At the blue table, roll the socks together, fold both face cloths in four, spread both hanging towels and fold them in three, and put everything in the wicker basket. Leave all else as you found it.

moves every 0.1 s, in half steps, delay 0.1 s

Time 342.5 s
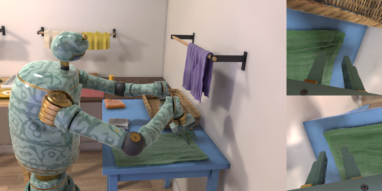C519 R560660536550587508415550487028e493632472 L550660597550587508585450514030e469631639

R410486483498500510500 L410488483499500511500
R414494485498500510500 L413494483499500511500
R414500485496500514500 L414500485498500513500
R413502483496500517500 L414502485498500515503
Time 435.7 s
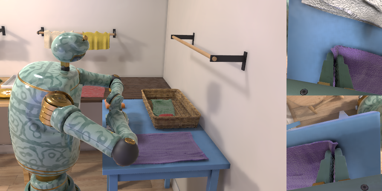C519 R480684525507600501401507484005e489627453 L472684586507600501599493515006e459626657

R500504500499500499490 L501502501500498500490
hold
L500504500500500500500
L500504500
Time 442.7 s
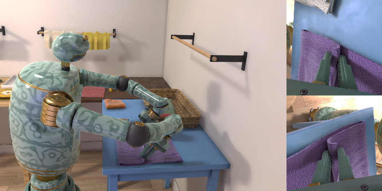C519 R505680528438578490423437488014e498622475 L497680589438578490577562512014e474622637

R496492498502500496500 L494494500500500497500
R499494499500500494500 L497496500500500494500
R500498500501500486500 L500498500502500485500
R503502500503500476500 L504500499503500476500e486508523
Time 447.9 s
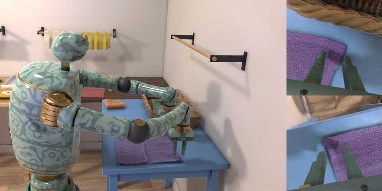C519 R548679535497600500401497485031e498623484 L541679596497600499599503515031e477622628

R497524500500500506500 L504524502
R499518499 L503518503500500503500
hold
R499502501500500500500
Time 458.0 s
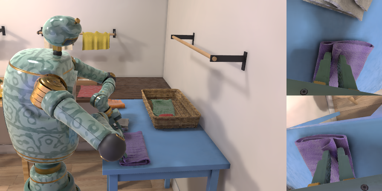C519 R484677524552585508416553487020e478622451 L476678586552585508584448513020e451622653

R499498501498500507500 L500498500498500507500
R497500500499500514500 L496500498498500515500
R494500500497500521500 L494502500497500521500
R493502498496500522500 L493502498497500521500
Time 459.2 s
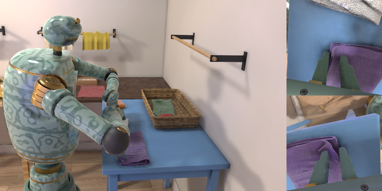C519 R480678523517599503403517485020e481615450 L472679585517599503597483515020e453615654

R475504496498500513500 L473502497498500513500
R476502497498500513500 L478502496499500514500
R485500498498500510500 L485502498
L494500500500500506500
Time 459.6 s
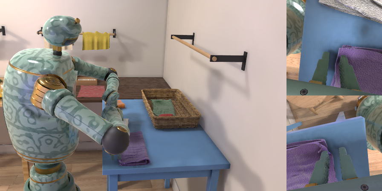C519 R475679522507600501401507485020e481615451 L466679584507600501599493515020e453615654

hold
L500498500500500500500
hold
hold
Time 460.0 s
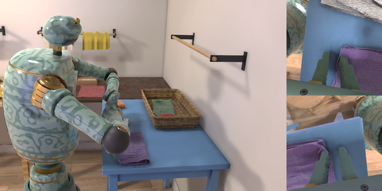C519 R474679522507600501401507485020e481615451 L466679584506600501599494515020e453615654

R504496504500500497505 L503496497500500497505
R506492510500500494510 L510492494500500494510
R512488516502500493500 L516486488501500492500
R514484519502500493505 L519482486501500492505
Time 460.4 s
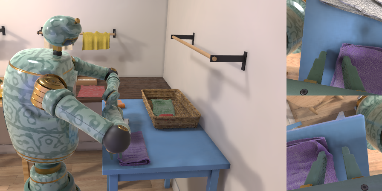C519 R476678524510599502402510485030e483614452 L468678583510599502598490515030e454614653

R516482521502500493500 L521482484502500493500
R514480522502500493505 L521482484502500493505
R513484518501500492500 L518484487502500493500
R509490513 L512488492500500494500
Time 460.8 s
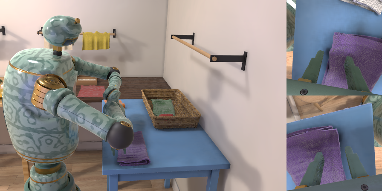C519 R479674529515599503402515485040e485612456 L473674580515599503598485515040e458612650

R504494507500500497500 L507494496
L501498499500500497500
hold
hold
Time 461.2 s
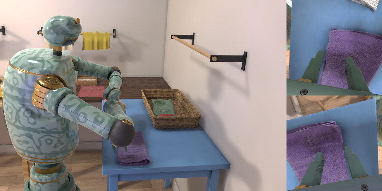C519 R480674530516599503403517485040e486612457 L473673579517599503597483515040e458612649

hold
R500500500
R500504500 L500504500
R500514500 L501512499
R501524501 L504524499
R501534501 L506534498
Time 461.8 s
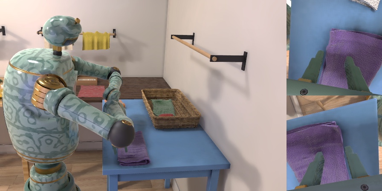C519 R480675530516599503403517485040e485613457 L474675579517598503597483515040e458613649

R501536501 L506536498
R501530501 L504528499
R501518501 L501518499
L501508499
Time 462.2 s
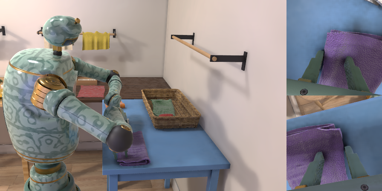C519 R480682530516599503402516485040e483618458 L475682579517599503597483515040e457618648

hold
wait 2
R500502500 L500502500
hold
R500502500 L500502500
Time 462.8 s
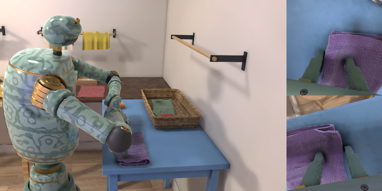C519 R481683530516599503403517485040e483618458 L475683579517598503597483515040e457618648

R500502500500500500493 L500502500500500500490
R503502500 L503504500500500500490
R506502500500500500490 L506504500500500500490
R508502501500500500490 L507502502
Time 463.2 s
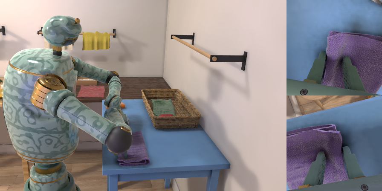C519 R481683530517599503403517485024e483618458 L476683579518598503597482515027e457618648

R508502501500500500494 L507502502499500501490
R508502501 L510504502499500501490
R508502501500500500490 L510504502501500501493
R508502501500500500490 L510502502
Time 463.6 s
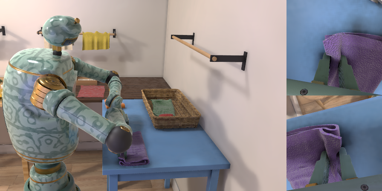C519 R482683530517598503403517485019e483618458 L477683579517598502597483515017e456618648

R511504501500500500493 L510504502500500500493
R511504501500500500493 L510504502499500501493
R510502499499500501495 L510504502500500500494
L508502503500500500494
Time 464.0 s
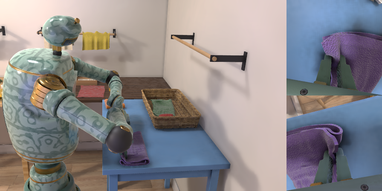C519 R484683531517598503403517485009e484617458 L479683579517599502597483515012e457618648

R504504499 L504502502500500500494
L501504501
R501504499
hold
hold
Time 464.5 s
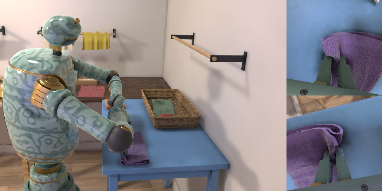C519 R485683531517599503403517485009e484617458 L480683579517598502597483515012e457618648

hold
R504496499 L503496503501498501500
R506486500 L504486502
R508472501 L508474503
R510462499 L510462502501500501500
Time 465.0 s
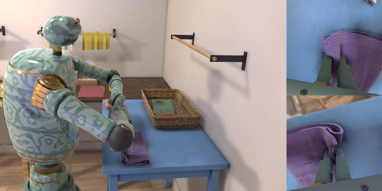C519 R486681531517599503403517485008e484616458 L480681579517599503597483515011e457617648

R511456501 L510454502
R510456502499500501500 L510456502
R507466502 L508466503499500501500
R506474500 L504476502
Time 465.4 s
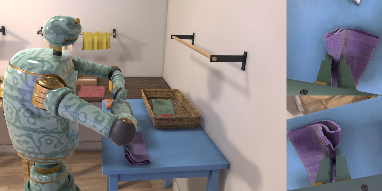C519 R488672531516599502403516485007e486610458 L483672580516599503597484515011e459610648

L503486500
hold
L500500500501500501500
hold
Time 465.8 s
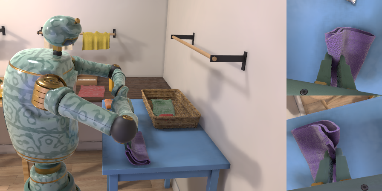C519 R489670531516599502402516485007e487608458 L483670580515599502598485515011e460608649

hold
R504490502 L503492500500500497500
R511480501502500496500 L511482501500500494500
R520468501502502493500 L521468503502500493500
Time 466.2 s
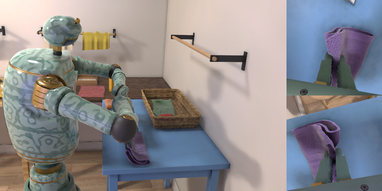C519 R490668531517599503403517485007e487607458 L484668580517599503597483515011e460607649

R527458503502502493500 L527456503502500493500
R531448505500502494500 L532448503500502494500
R534444508499502493500 L538444507500502494500
R535444509499500493500 L539444508500500494500
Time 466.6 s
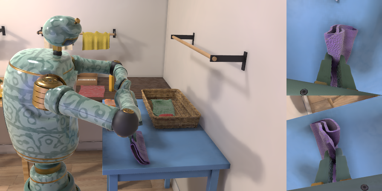C519 R496658532521598503403522487007e489600459 L491658581521598503597479514011e462600649

R535444509500500494500 L538444509502500493500
R533444511501502492500 L536446514503502492500
R532446515501504489500 L536446516502504490500
R530446519502504487500 L536446519501504489500
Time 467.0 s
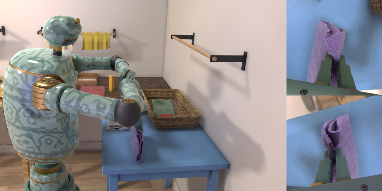C519 R503648534526596503404526487007e490594460 L498648583525597504596474513011e462595649

R531444523502504487500 L537444523501502486500
R531444526502504487500 L537446526501502486500
R531446529502504487500e508474530 L539448529502504487500e489490515
R532452530501504486500 L541452531501504489500
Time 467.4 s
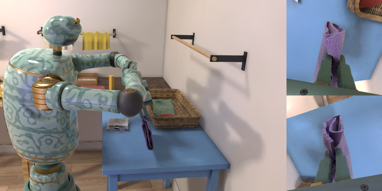C519 R509636540534594503407535490007e491587464 L506636588534594504593465510011e460589652

R533460532499504487500 L541458531501504489500
R536462535501504489500 L545462535502502487500
R540466539502504487500 L547468541502502487500
R544470547502504487500 L551470548499504487500
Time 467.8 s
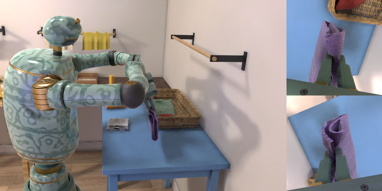C519 R517628547542591502410542493007e493582472 L515628595542591504590458507011e458588655

R545470554502502487500 L553470554499504487500
R545472557499502487500 L555472556499504487500
R545474554501504486500 L552474553502504487500
R541478549502504487500 L547478550502504487500
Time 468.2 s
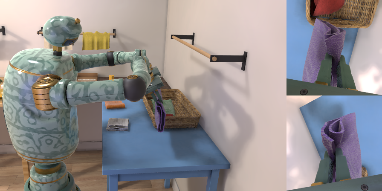C519 R527622558550587501413550495007e494580483 L527622607549587502587451505011e454590659

R533480543502504487500 L541480544499502487500
R526486533501504486500 L531484532499502487500
R517490522501504486500 L519488521502504487500
R508496509 L509494510
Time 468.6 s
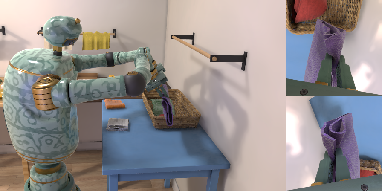C519 R533619566557582500418557498007e493579493 L534619615557582502582443502010e452592661

R501496501 L503498503500500497500
hold
hold
hold
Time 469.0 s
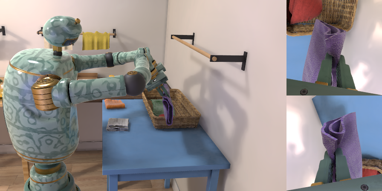C519 R534618567559581501419559499007e493579495 L535619616559581502581441501010e451593662

hold
hold
B500503500
B500510500
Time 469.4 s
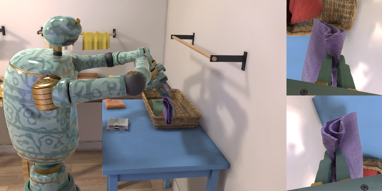C519 R534618567559581501419559499007e493579495 L535619616559581502581441501010e451593662

B500518500
B500526500
B501533501
B501539501
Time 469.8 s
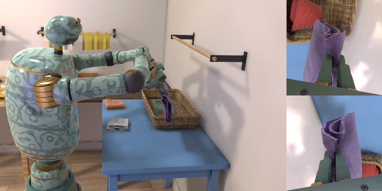C519 R532618577559581501419559499007e492579505 L534618626559581502581441501010e450593672

B500545501
B500550500
B501555500
B501557501
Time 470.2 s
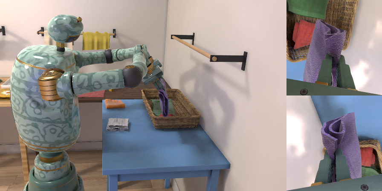C519 R530618595559581501419559499007e490579520 L531618644559581502581441502010e448593687

B500559501
B500561501
R497498500 B501560501
B501560501
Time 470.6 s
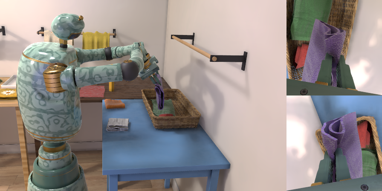C519 R526618620559581501419559499007e486579544 L527618669559581502581441502010e444593712

B501558501
B500555501
B500550501
B500545501
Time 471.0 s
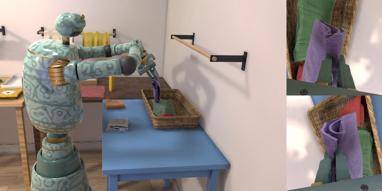C519 R523619645559581501419559498007e483579569 L523619694559581502581441502010e440593736

L499498496 B501539500
B501533500
B500525500
B500518501
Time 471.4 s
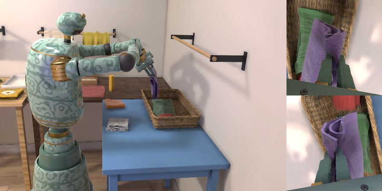C519 R520619660559581501419559498007e480579586 L521619709559581502581441502010e437593753

B500510500
hold
hold
hold
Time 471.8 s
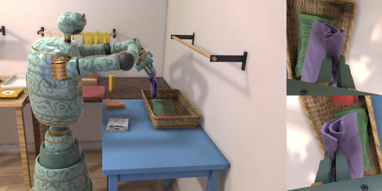C519 R520619664559581501419559498007e480579591 L521619713559581502581441502010e436593758

hold
hold
hold
hold
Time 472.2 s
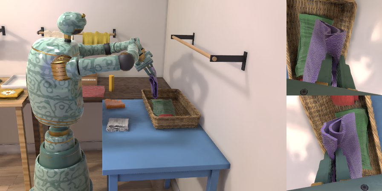C519 R520619664559581501419559498007e480579591 L520619713559581502581441502010e436593758

hold
R500502500 L500502500
R500516500e504510499 L500516500e504520502
R500534500e510522499 L500534500e508542503
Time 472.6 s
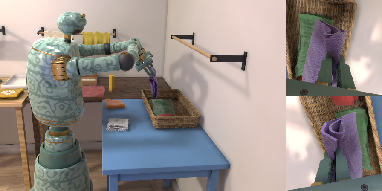C519 R520619664559581501419559498007e480579591 L521619713559581502581441502010e436593758

R501550499e514532498 L501550501e510556505
R503554500500500500500e514534498 L501554501e510556505
R499546499e513532499 L499548499500500500500e508550506
R496536498e513524499 L497536500e508544506
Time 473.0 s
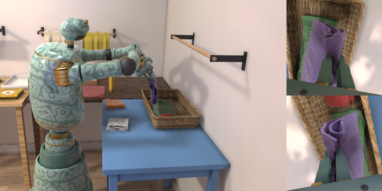C519 R520630664559581501419559498007e482585590 L521630713558581502581442502010e438603759

R496528498e510518499 L497528500e509538508
R497518500e508508501 L497518500e509532508
R497504500e503496500 L497502500
hold
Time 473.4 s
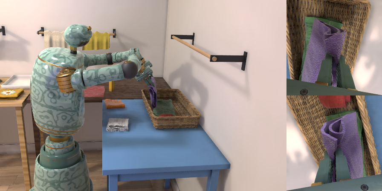C519 R520636664559581501419559498007e484590590 L521636713558581502581442502010e440612760

hold
hold
hold
hold
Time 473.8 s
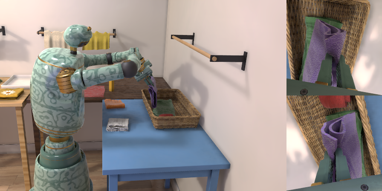C519 R520635664559581501419559498007e484589590 L521635713558581502581442502010e440612760

R507498499499500496500 L507498499500500494500
R518498500501500492500 L518498500501500492500
R533498501501500489500 L533500501499500490500
R544500501501502489500 L545500500499502490500
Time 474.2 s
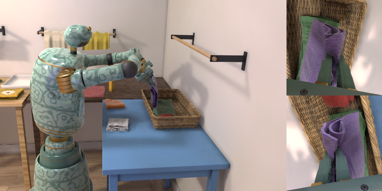C519 R524635664562578501422562498007e485590590 L524635713562579502578438502010e441613759

R552500502499502490500 L554498500501502489500
R556500503499500490500 L558500502501500489500
R556500503501500489500 L558500502499500490500
R552500502501500489500 L554502500499500490500
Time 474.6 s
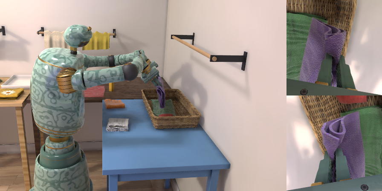C519 R534635664567575500425567499007e485593592 L535635713566575502575434501010e444615756

R549502502502500490500 L550504499499500490500
R548506500501500492500 L547508499501500492500
R548514500501500492500 L548514500501500492500
R548520500 L550518499499500493500
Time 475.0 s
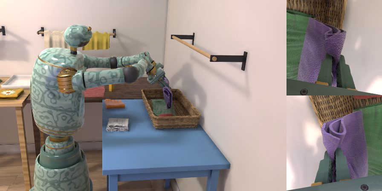C519 R546637664571570500430571499007e485598595 L547637713571570502570429501010e449618750

R547522501502500493500 L547522499499500493500
R541524501501500492500 L540524500499500493500
R530524500501498492500 L530524500501500492500
R520522501500498494500 L520522498
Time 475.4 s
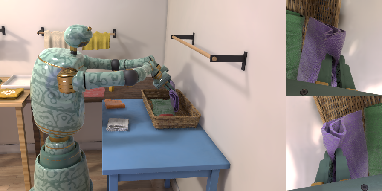C519 R555643665574567501433574499007e485602598 L556643713574567501567426501010e452621745

R510520499500500497500 L510522499
R501520499500500500500 L503520500500500503500
R497520500500500503500 L497520500
R497520500501500504500 L496520498500500506500
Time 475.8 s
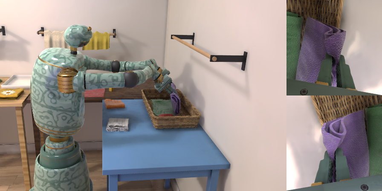C519 R556647665574567501433574499007e485605598 L557647713574567501567426501010e453623744

R487520501501500510500 L489520499501500510500
R477520499499500514500 L477520499499500514500
R467522499500500516500 L467520499499500517500
R463524501500500516500 L463524501500500518500
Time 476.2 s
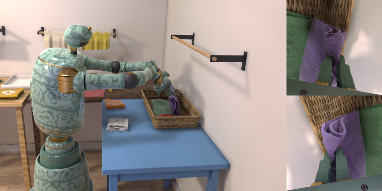C519 R552652665568573501427568499007e485607598 L553652713568573501573432501010e452623744

R465524499500500518500 L465524499500500518500
R469526498500500518500 L467526499500500518500
R470526500500500518500 L472528501499500517500
R472528501500500518500 L473530500499500517500
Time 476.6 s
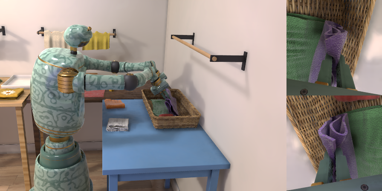C519 R546657664560580501420560499007e485608597 L547657713559581501581441501010e451623745

R473528500500500518500e500504503 L473528500500500518500
R475528498500500518500 L475528498500500518500
R476526500500500518500 L476526500500500518500
R476526500499500520500 L476526500500500518500
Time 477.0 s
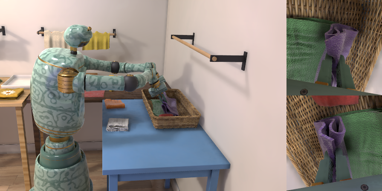C519 R541663664549587501413549499007e485609597 L542663713548588500588452501010e451624745

R479526500499500520500 L477524499500500518500
R479524500499500520500 L479524500502500520500
R480522499500500518500 L480524499502500520500
R480520499500500518500 L480522499499500520500
